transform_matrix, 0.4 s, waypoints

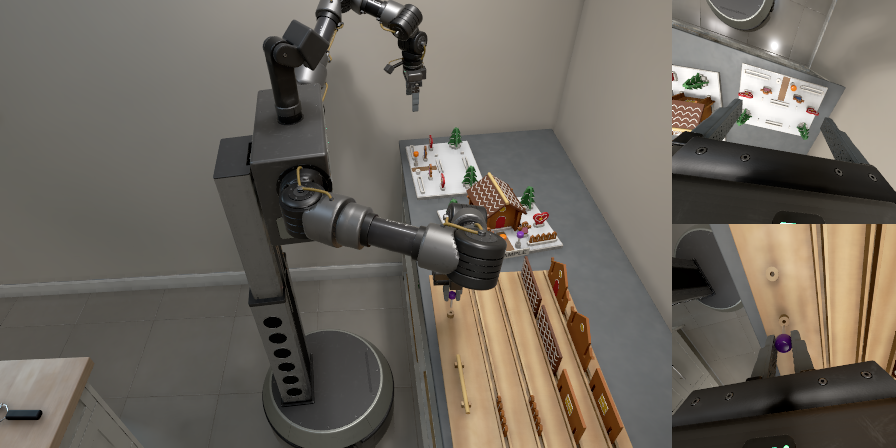R 426 -241 102, 1 0 -100, 99 -10 1, 20. L 441 454 333, 0 0 -100, 0 100 0, 110. Base. Camera 154 -1089 1189, -2 74 -67, 99 -7 -10
right matrix: 0.101 0.995 0.005 0.426 0.995 -0.101 -0.001 -0.241 -0.001 0.005 -1.000 0.102; gripper: 0.020
left matrix: -1.000 0.000 0.000 0.441 0.000 1.000 0.000 0.454 0.000 0.000 -1.000 0.333; gripper: 0.110
base: 0.000 0.000 0.000

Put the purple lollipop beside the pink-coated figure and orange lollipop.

right matrix: 0.108 0.994 0.004 0.426 0.994 -0.107 -0.006 -0.241 -0.006 0.004 -1.000 0.144; gripper: 0.000
left matrix: -1.000 0.000 0.001 0.442 0.000 1.000 0.000 0.454 -0.001 0.000 -1.000 0.332
base: 0.000 0.000 -0.001
